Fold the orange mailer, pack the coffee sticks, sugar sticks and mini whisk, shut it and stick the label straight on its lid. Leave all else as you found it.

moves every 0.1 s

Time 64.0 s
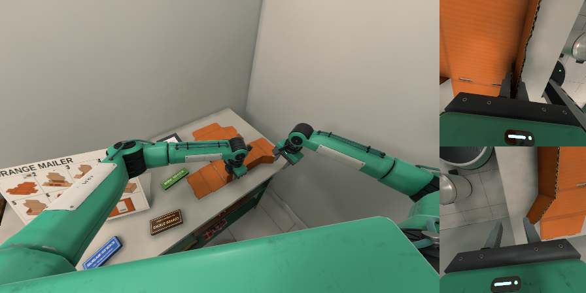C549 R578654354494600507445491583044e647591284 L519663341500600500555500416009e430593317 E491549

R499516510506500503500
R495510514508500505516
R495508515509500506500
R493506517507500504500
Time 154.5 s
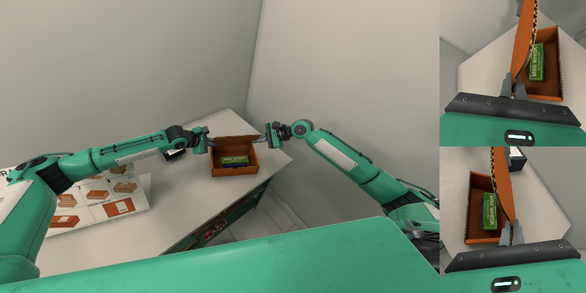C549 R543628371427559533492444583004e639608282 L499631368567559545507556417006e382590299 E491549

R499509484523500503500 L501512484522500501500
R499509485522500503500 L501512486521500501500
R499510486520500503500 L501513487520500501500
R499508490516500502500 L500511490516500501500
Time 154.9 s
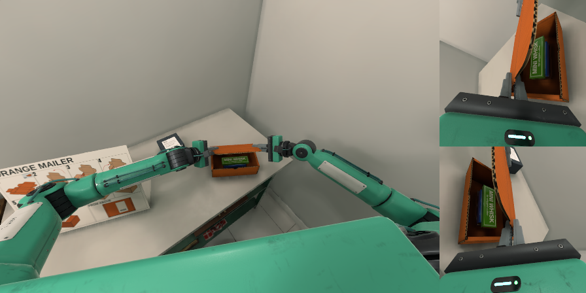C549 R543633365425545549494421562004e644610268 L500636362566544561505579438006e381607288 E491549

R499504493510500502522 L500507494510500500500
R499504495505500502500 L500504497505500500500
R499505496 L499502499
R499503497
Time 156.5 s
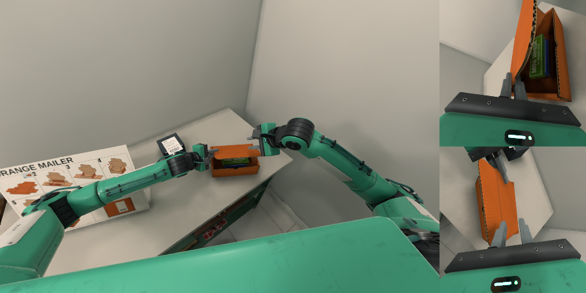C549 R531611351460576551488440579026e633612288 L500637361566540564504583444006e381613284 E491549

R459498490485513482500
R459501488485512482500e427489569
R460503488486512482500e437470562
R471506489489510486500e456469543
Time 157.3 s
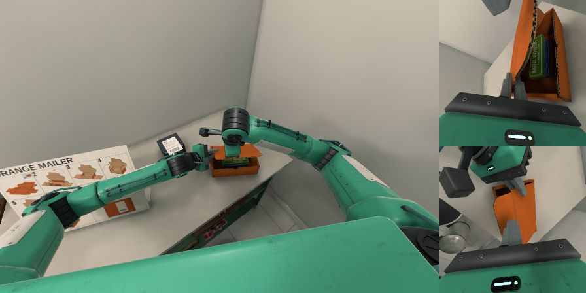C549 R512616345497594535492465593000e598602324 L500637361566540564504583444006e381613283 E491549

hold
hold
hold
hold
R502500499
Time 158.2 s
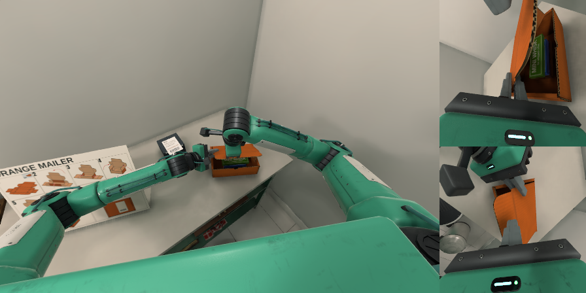C549 R512616345497594534492465594000e599602324 L500637361566540564504583444006e382613283 E491549

R500517489e508493499
R500520488e510492500
R501521490e509493499
R501524493e509492499
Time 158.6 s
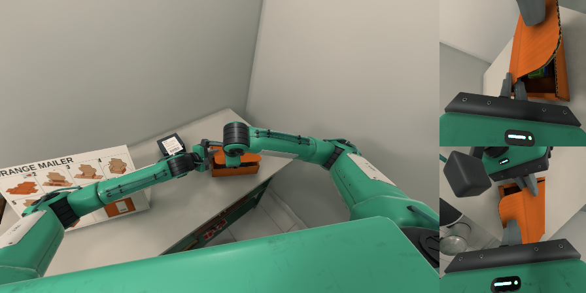C549 R512626340497594535492465593000e603599324 L500638361565540564504583444007e382613283 E491549

R501526495e508493499
R501527498e505502496
R500524501e502506495
R499518507
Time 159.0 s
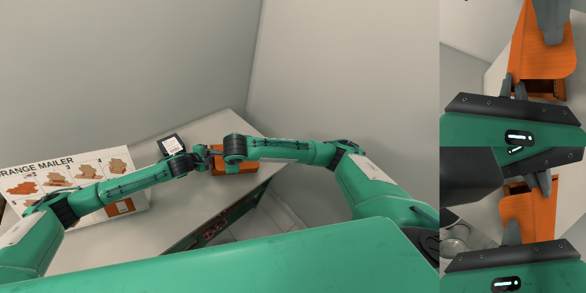C549 R512636341497594535492465593000e606599323 L500638361566540564504583444008e382614283 E491549

R499512513499500499500
R499507515
R499503514
R499500512 L501498497499500499500
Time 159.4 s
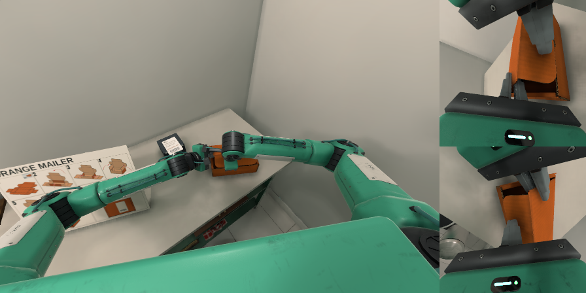C549 R512638346498594534492466594000e605599322 L499638362565540564504583444006e382613283 E491549

R499500509 L502499496500500499500
R499503504 L502502495503501499500
R500507499 L502505493507501500500
R500510497 L502507492509501500500
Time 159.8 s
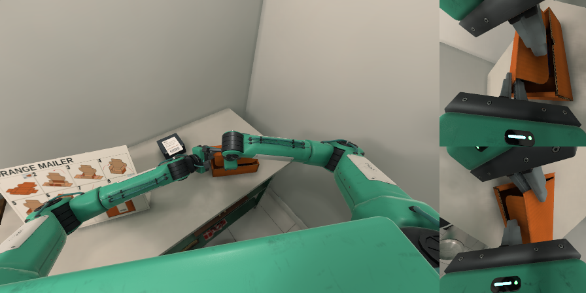C549 R512641347498594533492466594000e605599322 L500639361565535567504587450006e383617280 E491549

R500511496 L502508492510501500500
R499510496 L502508493510501501500
R499508497 L502507494508500501500
R499504499
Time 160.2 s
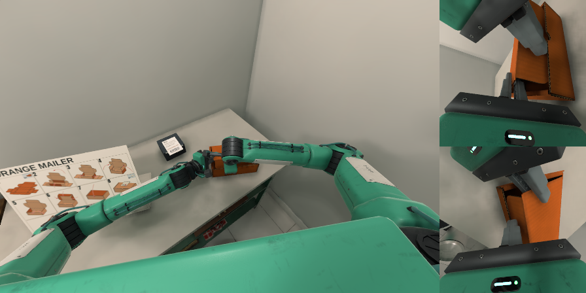C549 R512645346498594533492466594000e605602321 L500642360564527572503593462006e385626272 E491549

R499500500 L502502496501501500500
R500493497
R500485494
R500472495
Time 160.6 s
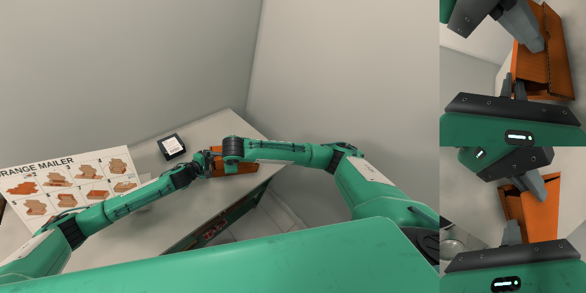C549 R512641344498594534492466594000e606601321 L500642359565526571503593463006e385626271 E491549

R501465500499500500500
R506474514493500500500
R510489529488500499500
R512500537485500498500
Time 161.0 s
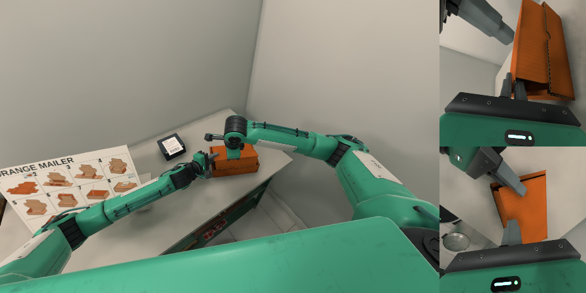C549 R515632353498598522492478597000e606595324 L500642359565526571503593463006e385626272 E491549

R513507537484500498500
R512511534485500499500
R511514528487500499500
R507515513493500499500
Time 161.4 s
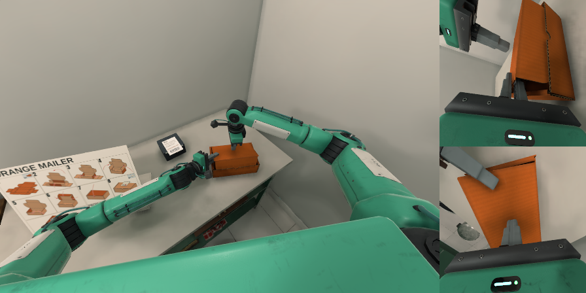C549 R520637367500600500492500600000e604594326 L500642359565526571503593463006e385626271 E491549

R502513499
R501508496
hold
hold
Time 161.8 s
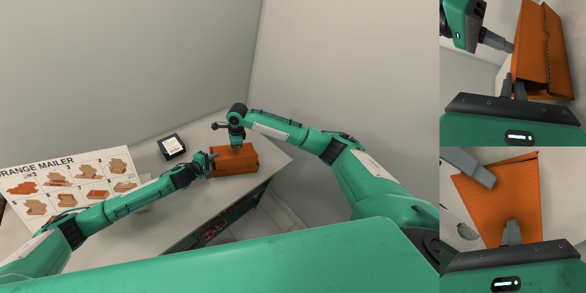C549 R520640366500600500492500600000e604595325 L500642359565526571503593463006e386626271 E491549

R499501501500498500500 L500502498500500500516
R498502503500496500500 L500503497
R498502502
L499499497
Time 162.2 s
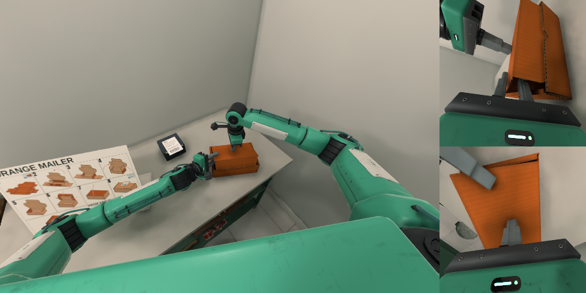C549 R520641367500600500488500599000e603595326 L500643359565526571503593463022e386627270 E491549

R500501499500499500500 L493496490
L485492482
L477490475
L475489473
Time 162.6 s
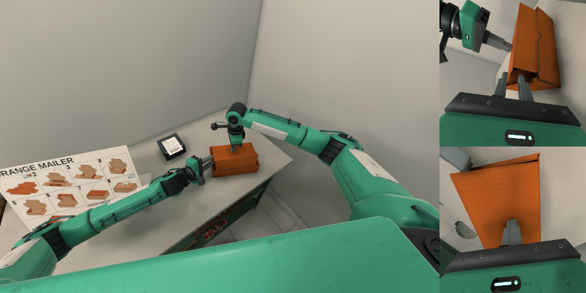C549 R520641367500600499487501599000e603595326 L492640350565526571503593463022e379625265 E491549

R500504498 L480488478
R500507497 L485487487500499500503
R500510496 L481488496499491502500
R500511496 L474491502499482504500
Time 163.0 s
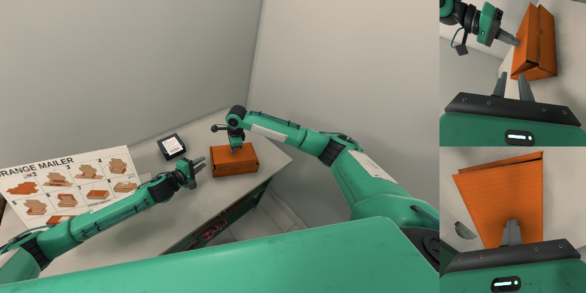C549 R520644366500600499487501599000e603596325 L484635346558529577505592462025e372623258 E491549

R500511497501500500500 L472497507499477505500e513518488
R500510497 L473503513499474506500e522523494
R500509498 L475507516499473506500e530526499
R500508498 L475508516498472506500e535526503
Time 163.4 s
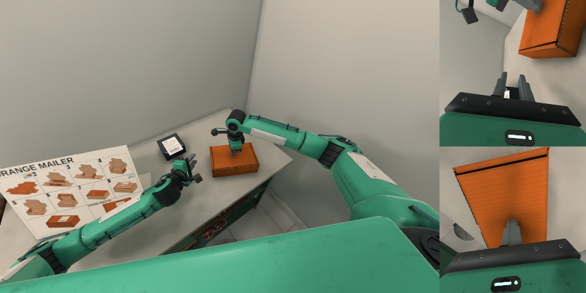C549 R520648366500600500487500599000e603598324 L472637352522534592511592464025e380631254 E491549

R500505499 L475508516498471506500e537524506
R500502499 L476508515499472506500
L476508514499472507500
L476508513498472507500
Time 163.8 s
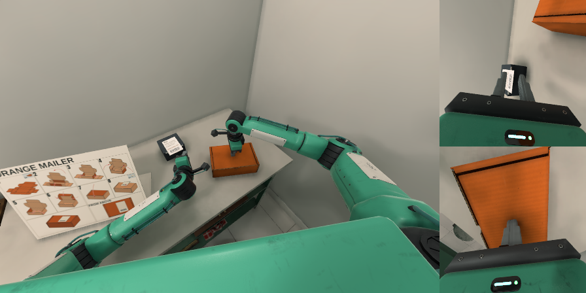C549 R520649366500600500487500599000e603599324 L461640359480536591516593467025e395641257 E491549

R500498499 L477507512498473506500
R500494499 L479506511499475506500
R500486499 L484505507499481505500
R500481499 L490502503499487503500
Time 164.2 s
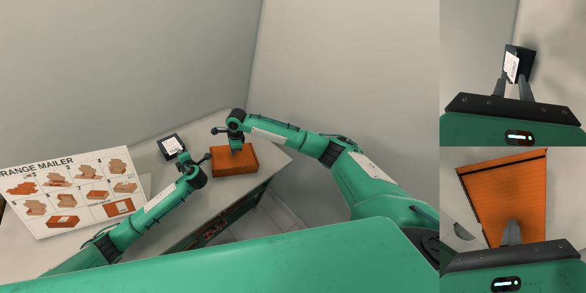C549 R520645366500600500487500599000e603598324 L453643363450535579519594471025e409644262 E491549

R500487499 L495500500500493501500
hold
hold
R499499499
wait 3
L500499500
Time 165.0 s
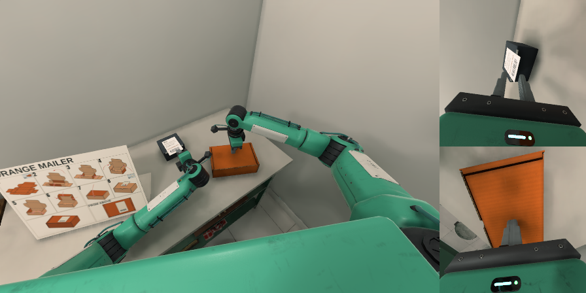C549 R520643366500600500487500599000e603596325 L452643363447534577520594472025e412645263 E491549

hold
L500499499
hold
hold
Le491493510
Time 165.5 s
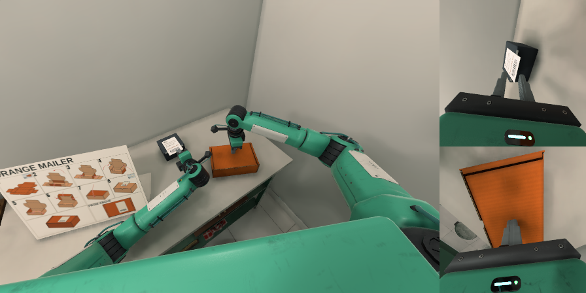C549 R520643366500600500487500599000e603596325 L452643363447534577520594472025e412645263 E491549

Le481484521
Le477477526
L500500499e478474527
Le481473528
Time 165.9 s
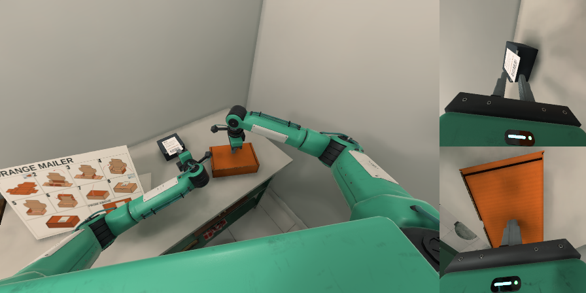C549 R520643366500600500487500599000e603596325 L452643363447534577520594472025e403636273 E491549

Le483473527
Le486472527
Le488471526
Le491470525
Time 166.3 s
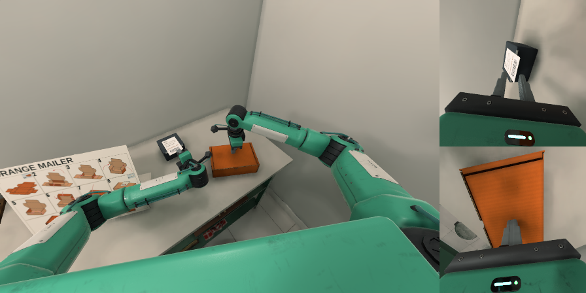C549 R520643366500600500487500599000e603596325 L452643363447534577520594472025e396623285 E491549

Le494479516
hold
R500499498
L500499499
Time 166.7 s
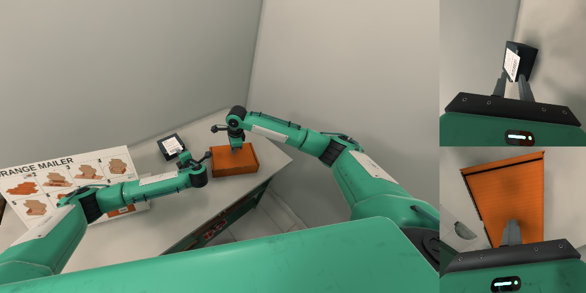C549 R520643366500600500487500599000e603596325 L452643363446534577520594472025e395618289 E491549

hold
hold
L498502500502501502500
L497505502504501503500
L494509505507500505500
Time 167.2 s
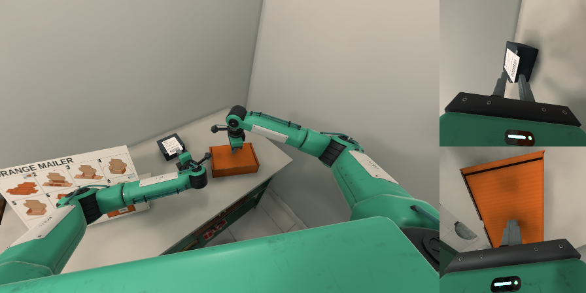C549 R520643366500600500487500599000e603596325 L452644364446531579518595475025e395618289 E491549

L491512507510500507500
L488512512510500507500
L486508516507500505500
L488504515504500503500
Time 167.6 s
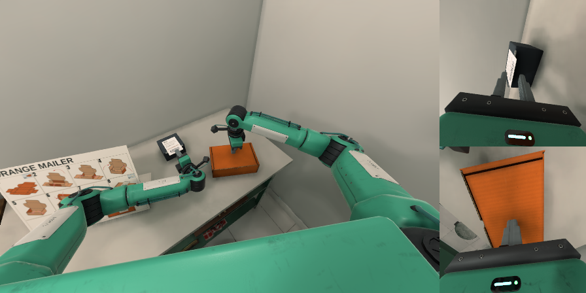C549 R520643366500600500487500599000e603596325 L447650369444515581508599488025e395619288 E491549

L491501510
L496499505
hold
hold
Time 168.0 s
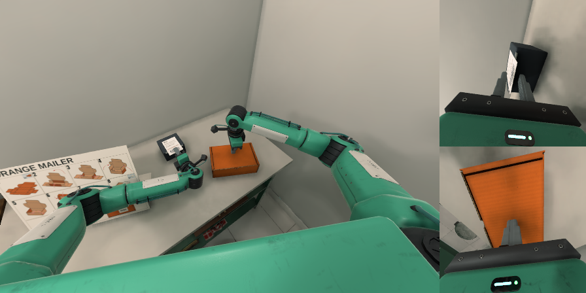C549 R520643366500600500487500599000e603596325 L444650373444514582507599489025e395619288 E491549

L500499498500500500475
hold
hold
hold
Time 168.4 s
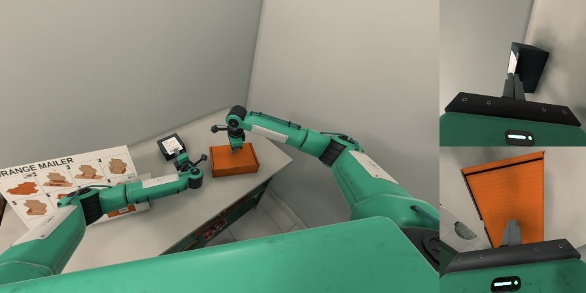C549 R520643366500600500487500599000e603596325 L444649373444513582507599489000e395619289 E491549

hold
hold
R500498501500504500530 L501498497
R500496502500509500500 L503492494e498496503
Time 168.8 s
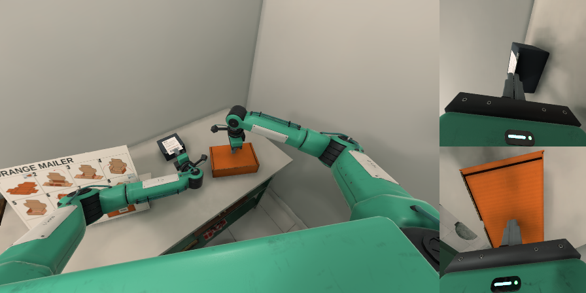C549 R520643366500600500490500599002e603596325 L444649373444513582507599489000e395619288 E491549

R501492503500516500500e498497503 L507482489e497494504
R502489504500522500500 L509473485e498494504
R503489505500525500500 L509469486e498493505
R502489506500527500500 L509471488500500500500e500493506
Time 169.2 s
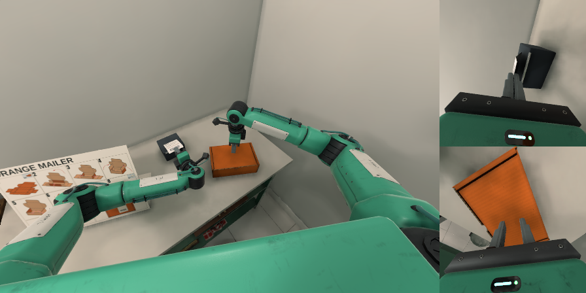C549 R521639368500600500520500598030e603595325 L448639367444514582508599489000e393616290 E491549

R502489507500528499500 L511480491500501500500
R502488507501527499500 L515489495500502500500
R502489506501527500500 L526490495501503500500
R502489506500527500500 L537488494501505500500e523509507
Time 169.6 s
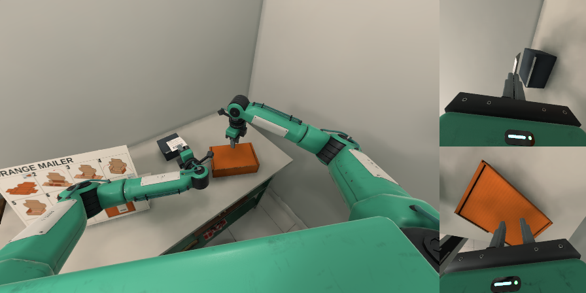C549 R522634371500600500559500581030e602596326 L456632365447514583507599488000e397615293 E491549

R502489506500527500500 L544488493501506500500e529521498
R502488506500526500500 L545490493501507501500e533530490
R502489506500526500500e499488505 L545495492501508501500e535533484
R502489506501527500500e501485506 L545499492501508500500e534527487
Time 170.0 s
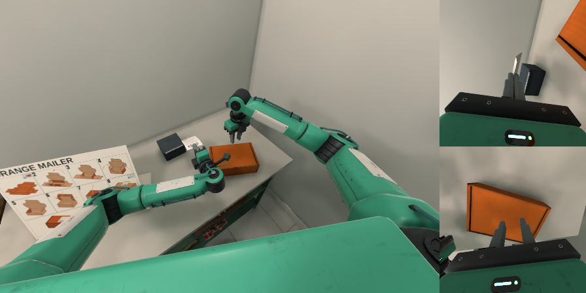C549 R523630374500600499586500551030e601594327 L475629362455513589505599488000e411627289 E491549

R502488506501526500500e498490505 L547503493501509500500
R501490505500524500500 L547506494501509500500
R500492504500518500500e497493504 L546507494501509500500
R500495502500512500500e501488504 L546507493501510500500
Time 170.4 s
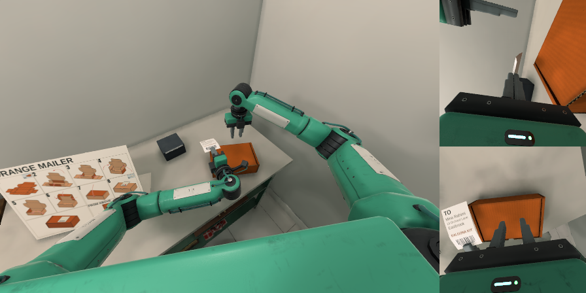C549 R523626377500600500598500518030e600590328 L496631359467512594504599489000e424631289 E491549

Re501491503 L546507492501510500500
L545507493500509500500
R499499499500500500500 L544507493500509500500
L541506493501509500500
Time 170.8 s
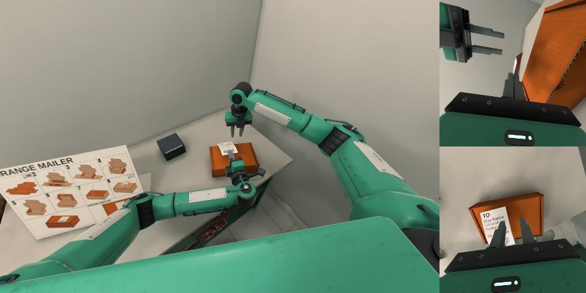C549 R524625378500600500599500513030e601588329 L517635357481511598502599489000e436632289 E491549

L531505495501507500500
L519502497500504500500e511497503
L508501497500502500500
L502499498
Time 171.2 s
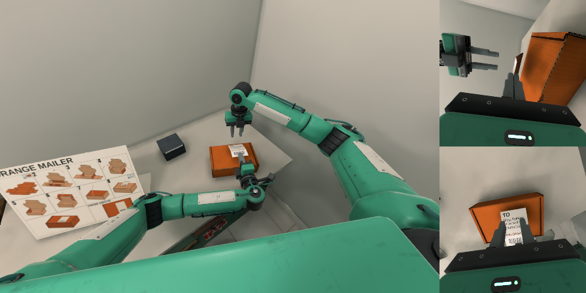C549 R523625378500600500599500513030e601588329 L526637355487510599501599490000e441632290 E491549

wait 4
R499498498
hold
hold
hold
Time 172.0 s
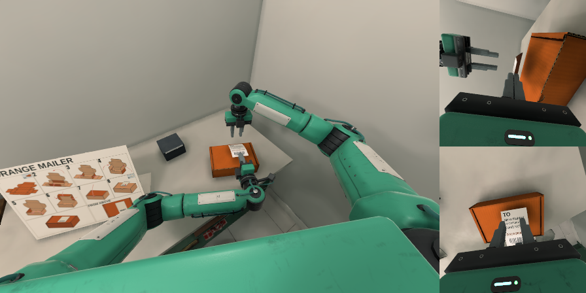C549 R523625378500600500599500513030e601588329 L526637355488510599501599490000e441632290 E491549

R499501498 L498501498
R499503498 L498505498
R499507498 L499510498
R500510498 L499513498
